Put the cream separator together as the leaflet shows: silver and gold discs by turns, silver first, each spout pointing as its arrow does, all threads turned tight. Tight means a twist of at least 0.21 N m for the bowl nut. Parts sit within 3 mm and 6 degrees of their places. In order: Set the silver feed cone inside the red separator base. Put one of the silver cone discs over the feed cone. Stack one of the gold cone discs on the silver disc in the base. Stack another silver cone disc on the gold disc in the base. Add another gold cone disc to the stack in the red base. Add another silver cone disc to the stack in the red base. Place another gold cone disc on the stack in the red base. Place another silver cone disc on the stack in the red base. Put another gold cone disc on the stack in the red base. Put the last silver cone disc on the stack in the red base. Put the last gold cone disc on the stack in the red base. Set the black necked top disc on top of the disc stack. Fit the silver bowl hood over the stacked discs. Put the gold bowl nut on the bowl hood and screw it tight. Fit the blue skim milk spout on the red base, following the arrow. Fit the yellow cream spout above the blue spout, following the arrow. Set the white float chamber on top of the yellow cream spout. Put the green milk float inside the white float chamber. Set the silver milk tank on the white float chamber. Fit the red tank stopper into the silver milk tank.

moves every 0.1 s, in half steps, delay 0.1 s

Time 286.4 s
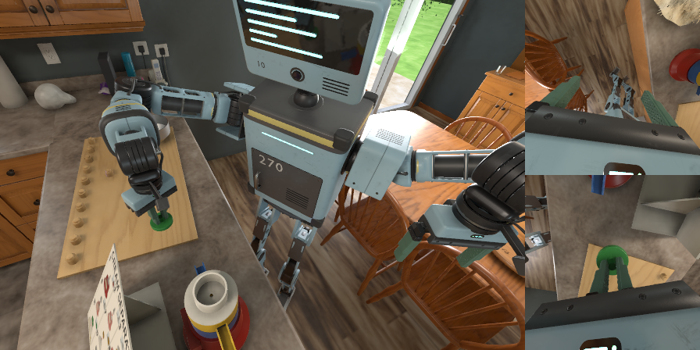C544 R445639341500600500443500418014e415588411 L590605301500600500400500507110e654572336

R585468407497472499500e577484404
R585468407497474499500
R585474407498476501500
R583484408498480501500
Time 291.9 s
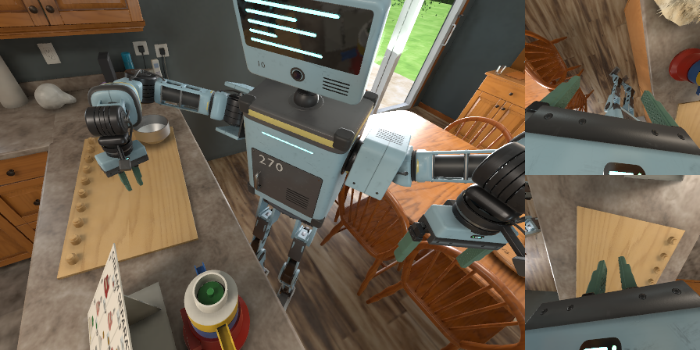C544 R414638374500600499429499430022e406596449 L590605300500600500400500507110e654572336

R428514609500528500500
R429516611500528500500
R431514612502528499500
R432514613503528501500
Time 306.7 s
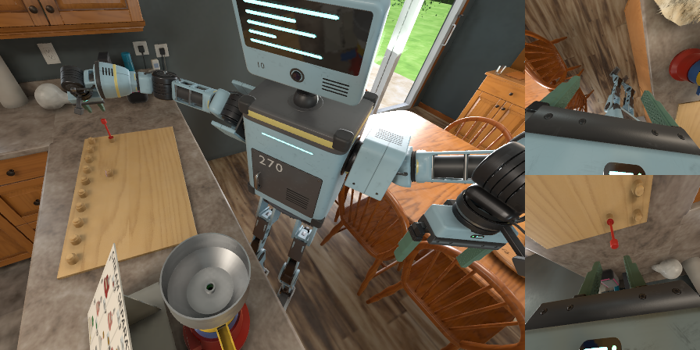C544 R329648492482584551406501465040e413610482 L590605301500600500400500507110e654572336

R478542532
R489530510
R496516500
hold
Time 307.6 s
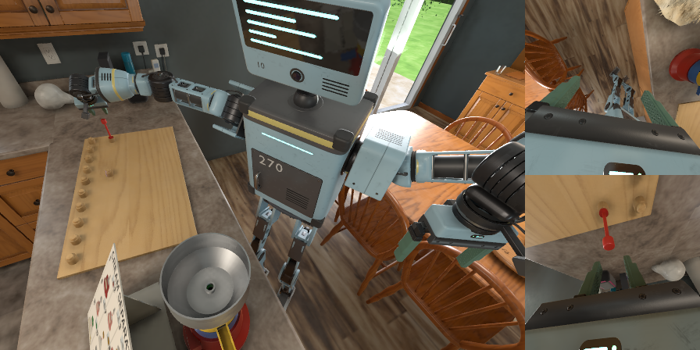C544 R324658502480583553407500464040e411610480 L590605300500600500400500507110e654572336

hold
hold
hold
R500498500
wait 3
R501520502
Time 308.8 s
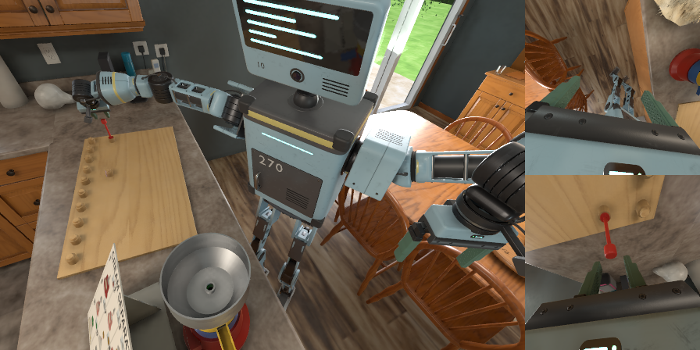C544 R324664503480582553407500464040e411611480 L590605300500600500400500507110e654572336

R499526498
R500514500
hold
hold
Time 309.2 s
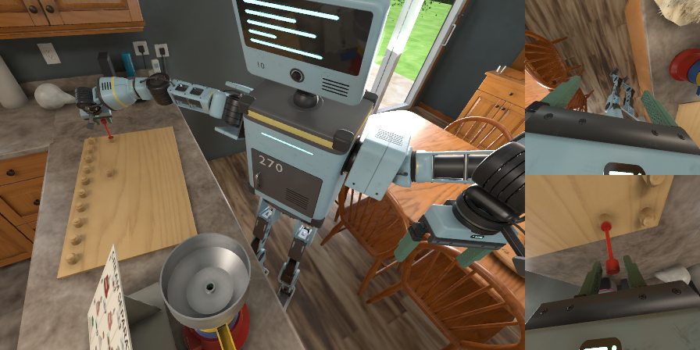C544 R324670503480582553407500464040e411612478 L590605300500600500400500507110e654572336

hold
hold
R503500501
R505500502500498500472
hold
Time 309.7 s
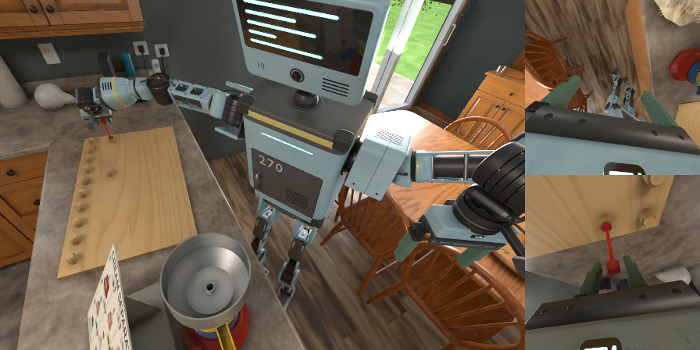C544 R324670503480582553407500463040e411612479 L590605300500600500400500507110e654572336

hold
hold
R499498498
R500480500
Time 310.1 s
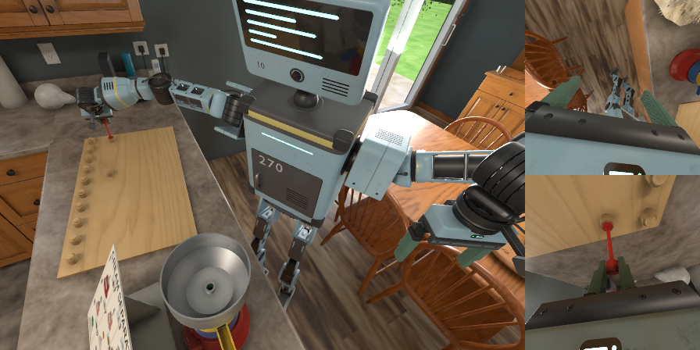C544 R325670503479582553407500463020e412612480 L590605300500600500400500507110e654572336

R503460496
R509442482497498499500
R515432463500496500500
R528430432502490499500
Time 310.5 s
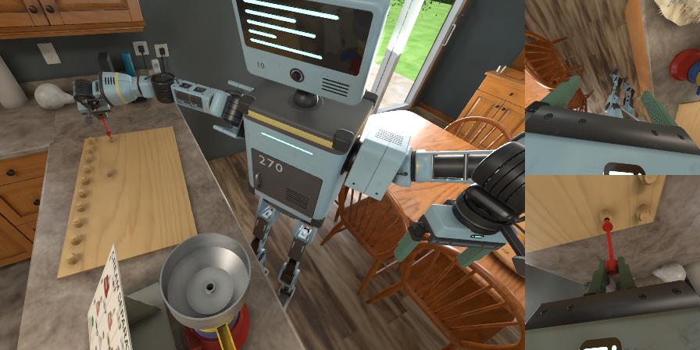C544 R326661500479583551408500462020e413612483 L590605301500600500400500507110e654572336

R539436406502486499500
R547446390500482500500
R552456386500480500500
R553460385499478498500
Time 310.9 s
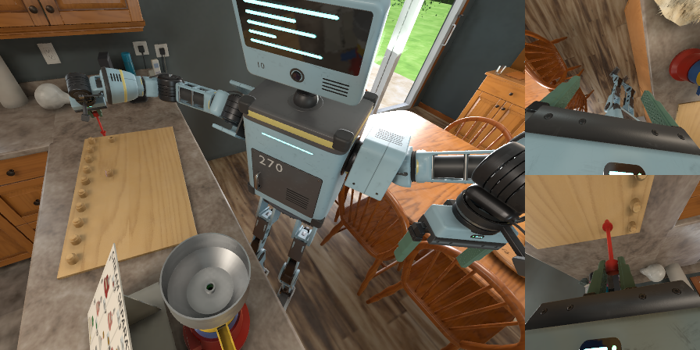C544 R334647479472582549413499451020e415614487 L590605300500600500400500507110e654572336

R553464385501476497500
R557464383501474497500
R559464382499472498500
R560464384499470498500
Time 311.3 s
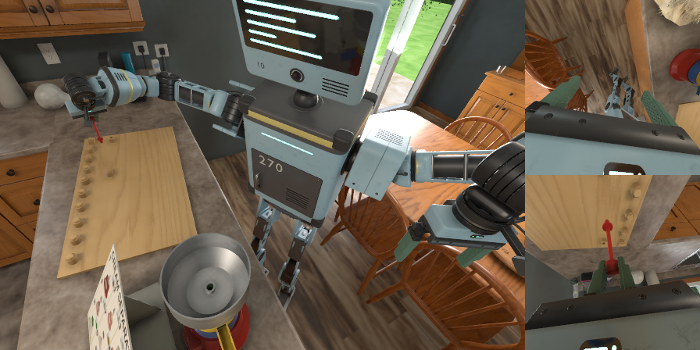C544 R345638454463582543423500436020e415613486 L590605300500600500400500507110e654572336

R562464385499468498500
R565464386501466497500
R567464385501466497500
R569466388499466498500
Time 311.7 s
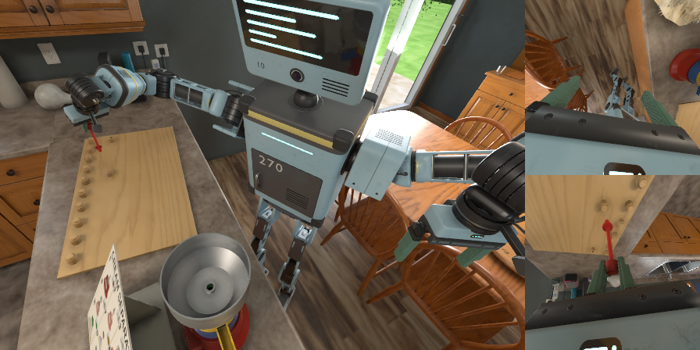C544 R358630430454582534441500419020e412607480 L590605301500600500400500507110e654572336

R571464389499464498500
R574464390499464498500e489454447
R574464390502464499500
R575462392500462500500
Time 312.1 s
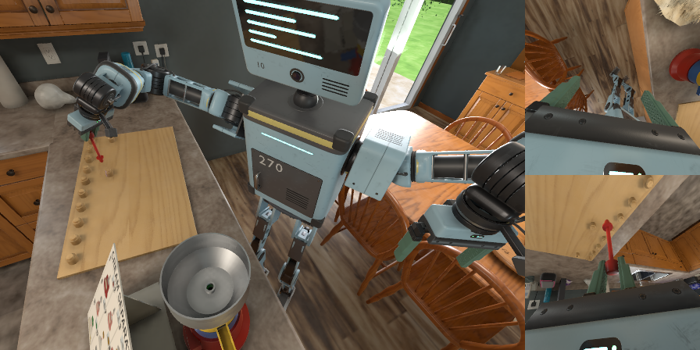C544 R372622406447583520464500407020e409599470 L590605301500600500400500507110e654572336

R579464395499462498500
R579462396499462498500e505446435
R582462397500462500500e513436433
R584460401500462500500e517440433
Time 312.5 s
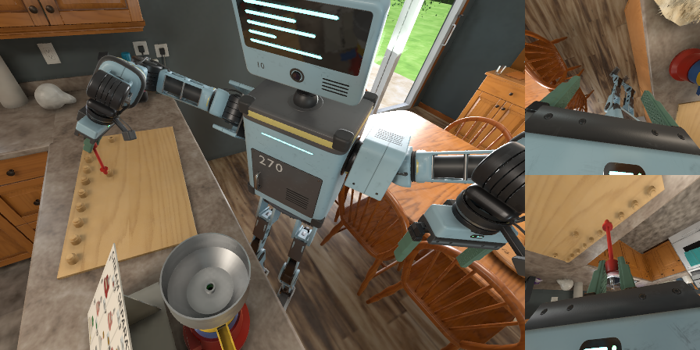C544 R389613383444583505492500400020e408588455 L590605301500600500400500507110e654572336

R585464403500464500500e518452430
R588460403499464498500e523454427
R590464404499464498500e528458423
R591462406500464500500e531462425
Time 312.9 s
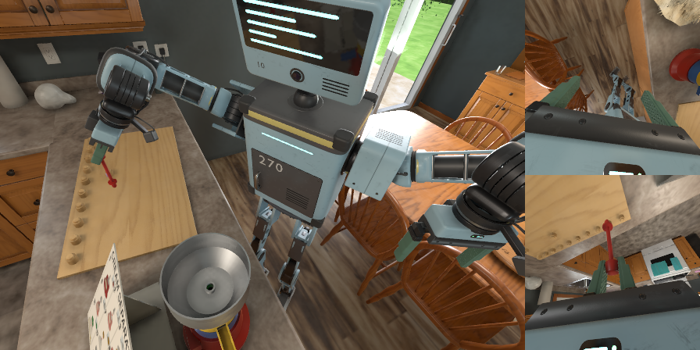C544 R407605361445583489519500402020e412576439 L590605300500600500400500507110e654572336

R592462408500466500500e537466423
R595460409500466500500e543464426
R595464413500468500500
R598462414498468501500
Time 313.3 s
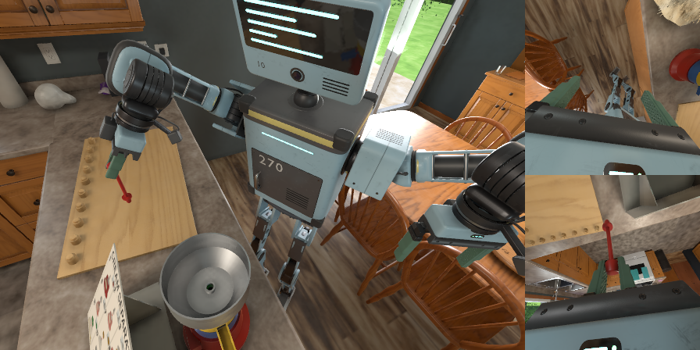C544 R427597340450583476544501410020e420568422 L590605300500600500400500507110e654572336

R598458416497470499500
R601464417499472498500
R602468418500474500500
R605474419498474501500e578482433
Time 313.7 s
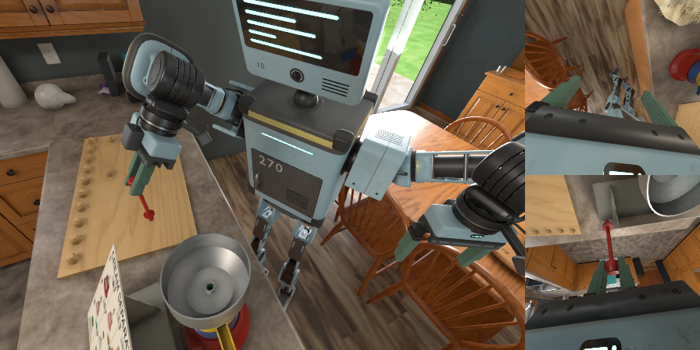C544 R446589324456583467560500420020e432563406 L590605301500600500400500507110e654572336

R606482421498476501500
R606494426498478501500
R601512430500482500500
R582526445498486501500
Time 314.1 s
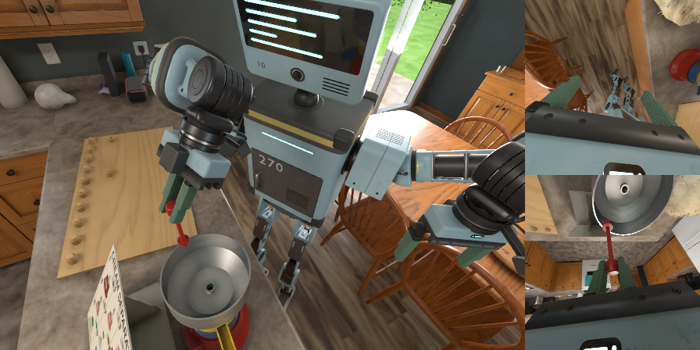C544 R468585306462583459574500432020e450561391 L590605301500600500400500507110e654572336

R555542463498490501500
R525566483
R504582495
R498574501
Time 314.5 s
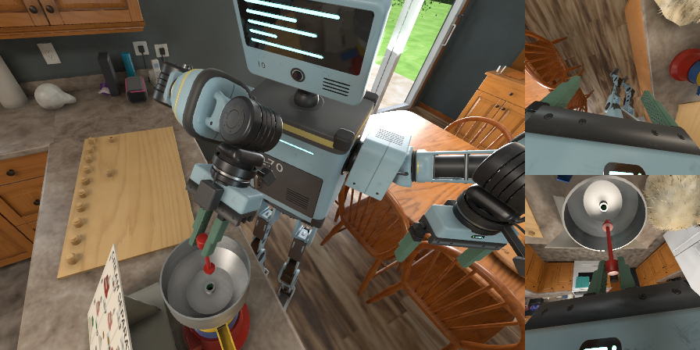C544 R481597297465583456578500438020e458565382 L590605300500600500400500507110e654572336

R498552501
R500526500
R500512500
hold
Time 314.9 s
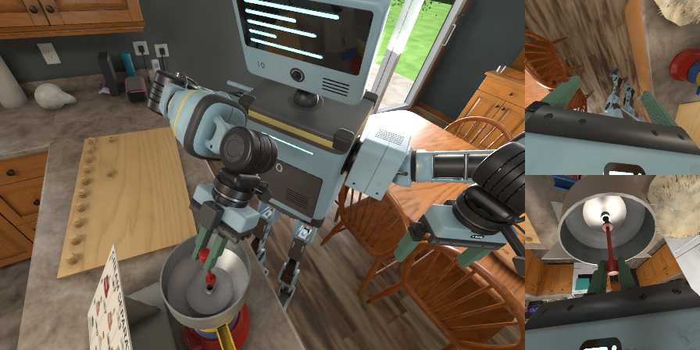C544 R481606297465583456578500438020e454569381 L590605300500600500400500507110e654572336

hold
hold
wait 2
R498504496503500501500
R497510495504500503500
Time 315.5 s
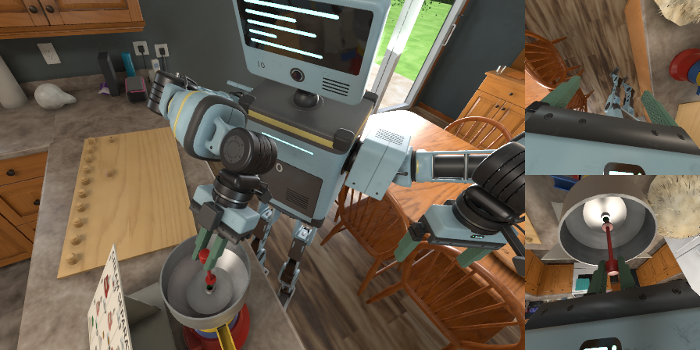C544 R481607297465583456578500438020e454569381 L590605300500600500400500507110e654572336

R497516495504500503500
R498518496
R499518498501500502500
R500520500
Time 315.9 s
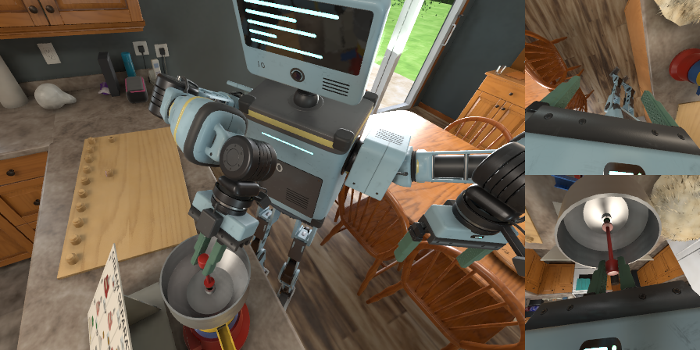C544 R481610296464583458578503438020e455571380 L590605300500600500400500507110e654572336

R502522499
R499526498
R497534495
R495536494
